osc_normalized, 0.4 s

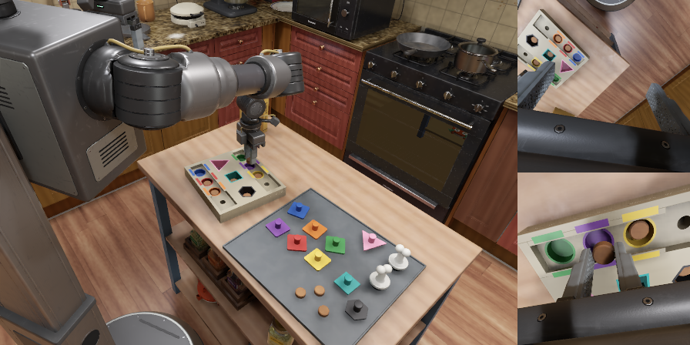R 571 -220 66, -1 0 -100, -59 -81 1, 26. L 315 16 490, 0 0 -100, 0 100 0, 110. Base. Camera -353 -615 832, 72 28 -64, 38 -92 2

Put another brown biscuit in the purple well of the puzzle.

[0.017, 0.022, -0.010, 0.000, 0.000, 0.000, 0.57, 0.000, 0.000, 0.000, 0.000, 0.000, 0.000, -1.00, 0.000, 0.000, 0.000]
